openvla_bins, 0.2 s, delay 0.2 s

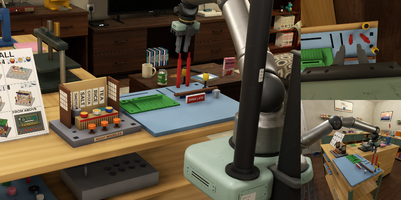R 131 -211 2037, -12 87 48, 86 -15 49, 28. Base. Camera 701, 4 -94 -35

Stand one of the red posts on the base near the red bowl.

126 135 133 128 128 128 66 128 128 128
